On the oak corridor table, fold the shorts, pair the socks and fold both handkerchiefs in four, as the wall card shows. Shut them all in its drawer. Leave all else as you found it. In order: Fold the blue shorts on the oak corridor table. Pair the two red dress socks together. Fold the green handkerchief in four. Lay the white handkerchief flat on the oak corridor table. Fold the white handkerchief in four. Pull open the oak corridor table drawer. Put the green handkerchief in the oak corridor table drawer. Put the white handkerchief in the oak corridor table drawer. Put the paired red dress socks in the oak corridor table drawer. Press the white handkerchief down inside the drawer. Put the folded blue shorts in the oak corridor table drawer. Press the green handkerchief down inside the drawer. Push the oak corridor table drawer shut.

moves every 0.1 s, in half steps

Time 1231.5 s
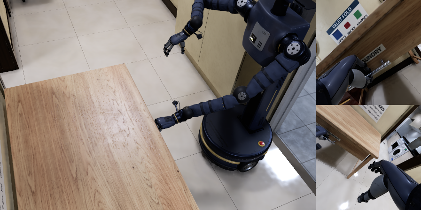C548 R545790618494600498406493467090t515494625i521599625m504599625r488600622l473598606e588751707 L516848513448582478576557531000t515464624i521454622m505456622r488451620l472449609e629782529

Lt504467485
Lm500502499
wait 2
L492486494t502482494i501504498m500501499l500501500
L495486496t501500500i500501500m500500499l500501500
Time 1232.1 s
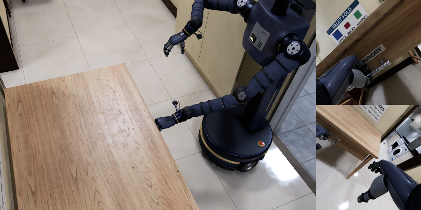C548 R545790618494600498406493467090t515494625i521599625m504599625r488600622l473598606e588751707 L516848513447582478576557531000t515465625i520454622m505456622r488451620l472449610e629782529

L499486497t500501500i500498500m500498500r500498500l500498500
L503488499t500501499i500497500m500497500r500497500l500497500
L505494503t500499498i499495500m500496500r500495500l500495500
L507498503t500502498i499490501m500489501r500489501l499489500
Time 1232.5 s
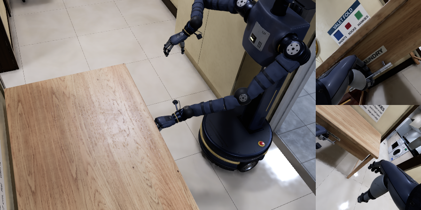C548 R545790618494600498406493467090t515494625i521599625m504599625r488600622l473598606e588751707 L517846513447582478576557531006t515472625i519450622m505451623r488447620l472445610e631784528

L507500503t500511499i500483502m500476502r500485501l500483500
L508502502t500512500i501481503m500479502l500487500
L508502502t500508500i502486502m500485501r499490501l501491500
Lt500499500i502492501m500493501r499492501l500494499
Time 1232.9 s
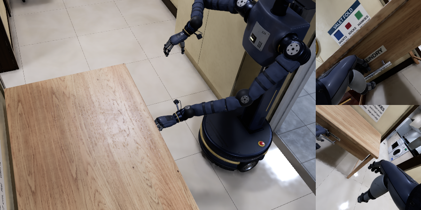C548 R545790618494600498406493467090t515494625i521599625m504599625r488600622l473598606e588751707 L518846514447582478576557531037t515482624i520430625m505430624r488432621l473429610e634786527

L502500501m499495501
L502500501m499495501
Lm499495501l500499500
Lm500496501
hold
Lm500497501
L500500500
